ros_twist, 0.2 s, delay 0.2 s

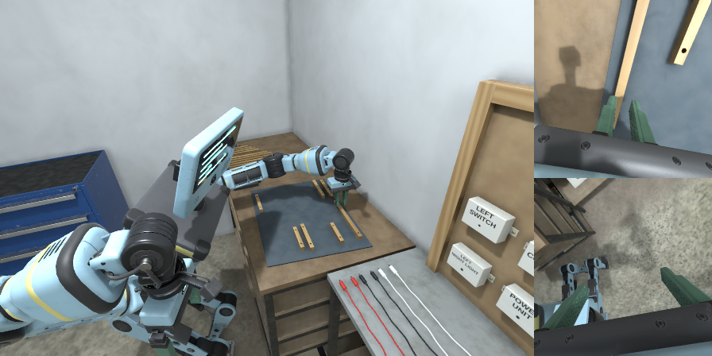R 272 -419 283, 0 0 -100, 0 -100 0, 110. L 673 272 61, 0 0 -100, -97 -26 0, 21. Base. Camera 486 -699 759, -11 86 -50, 99 8 -8

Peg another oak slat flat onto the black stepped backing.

right_twist: {linear: {x: 0.000, y: 0.000, z: 0.000}, angular: {x: 0.00, y: 0.00, z: 0.00}}
right_gripper: {position: 0.110}
left_twist: {linear: {x: -0.002, y: 0.000, z: -0.004}, angular: {x: 0.01, y: 0.02, z: -0.01}}
left_gripper: {position: 0.021}
cmd_vel: {linear: {x: 0.000, y: 0.000}, angular: {z: 0.00}}
